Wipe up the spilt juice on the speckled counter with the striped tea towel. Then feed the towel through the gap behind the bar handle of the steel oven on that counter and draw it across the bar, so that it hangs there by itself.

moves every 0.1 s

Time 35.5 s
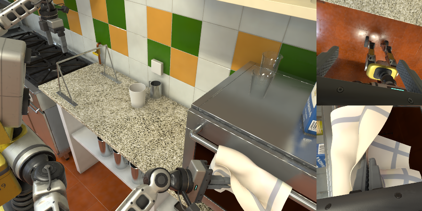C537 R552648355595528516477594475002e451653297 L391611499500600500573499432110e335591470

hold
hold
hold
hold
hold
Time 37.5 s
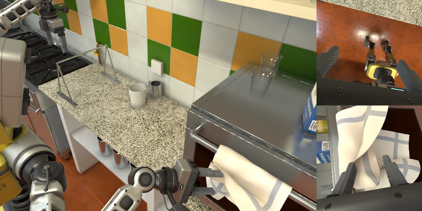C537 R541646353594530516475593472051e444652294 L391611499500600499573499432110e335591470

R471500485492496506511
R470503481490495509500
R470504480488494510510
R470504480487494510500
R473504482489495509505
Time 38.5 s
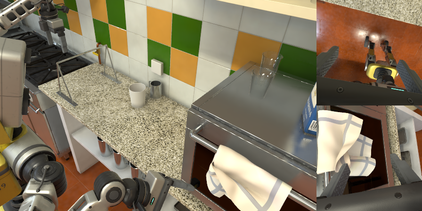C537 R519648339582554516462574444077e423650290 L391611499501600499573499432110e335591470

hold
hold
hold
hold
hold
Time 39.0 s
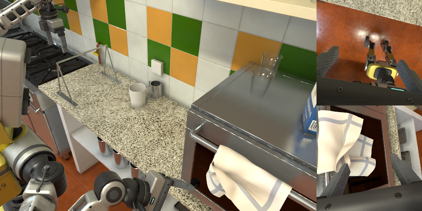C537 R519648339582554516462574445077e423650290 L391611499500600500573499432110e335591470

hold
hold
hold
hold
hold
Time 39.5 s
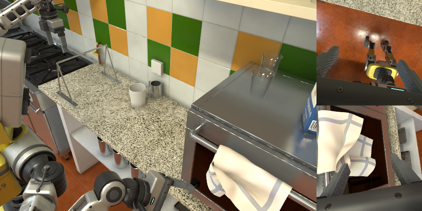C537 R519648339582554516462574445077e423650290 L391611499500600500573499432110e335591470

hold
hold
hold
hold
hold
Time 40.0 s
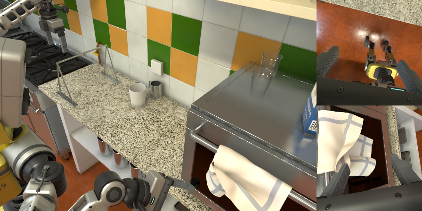C537 R519648339582554516462574445077e423650290 L391611499500600500573499432110e335591470

hold
hold
hold
hold
hold
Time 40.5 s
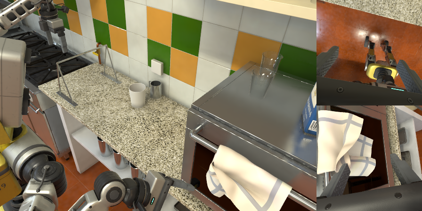C537 R519648339582554516462574445077e423650290 L391611499500600500573499432110e335591470

hold
hold
hold
hold
hold
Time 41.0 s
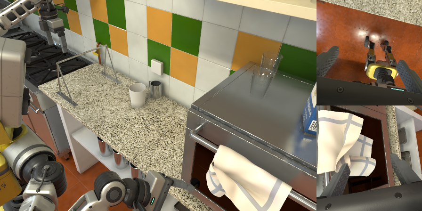C537 R519648339582554516462574445077e423650290 L391611499500600500573499432110e335591470

done
